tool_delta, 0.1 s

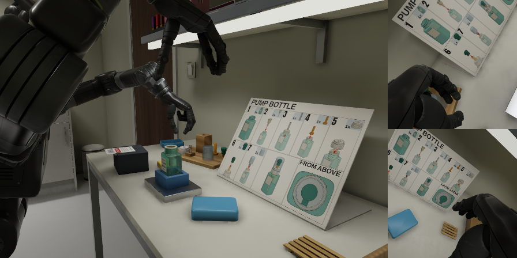R -10 -12 567, 0 100 0, 92 0 40, 96, tips 15 -12 123, 21 106 124, 4 106 125, -13 107 122, -28 104 102. L -47 191 975, 1 100 -1, -100 1 1, 18, tips 15 -31 124, 24 -62 125, 6 -65 125, -10 -40 65, -22 -39 59. Base. Camera 347, 0 19 98, 100 1 0

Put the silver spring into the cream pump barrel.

R500500499500500500500 L443492522499499500493t501497499i500501499m500502499r500500498l501500498 B500500500
